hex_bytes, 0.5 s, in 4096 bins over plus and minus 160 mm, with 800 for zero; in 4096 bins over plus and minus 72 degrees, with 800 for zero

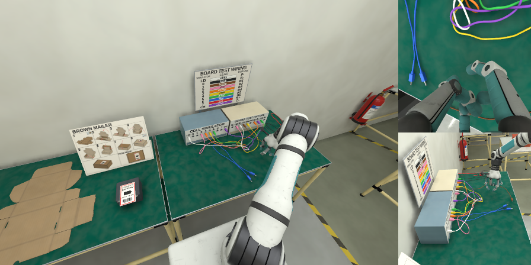R 419 801 677, -31 95 7, 92 32 -22, 39, tips 0 28 100, 17 -6 146, 16 22 109, -16 22 108, -18 -5 147. Base. Camera 1732, 0 68 73, 100 0 0

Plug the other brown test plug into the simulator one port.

283ACF7649016934C8C03800800800800800800800800800800800800800800800800800800
